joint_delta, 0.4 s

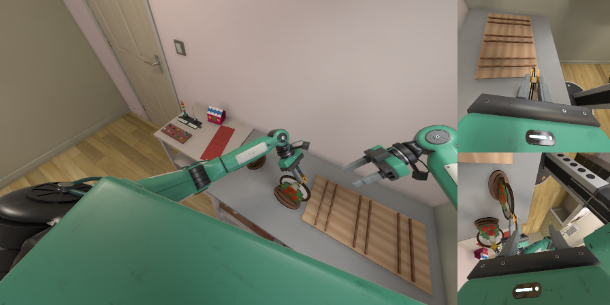R joints 43 52 -37 98 109 -102 -52, 506 -281 361, -37 59 -72, -93 -15 35, 63. L joints 38 1 -46 75 -105 82 -68, 528 -162 229, -33 -71 -62, -91 42 0, 16. Torso joints 827. Base. Camera 125 24 829, 56 21 -80, 35 -94 0

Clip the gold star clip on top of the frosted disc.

L496500497490499493489484 B500500500
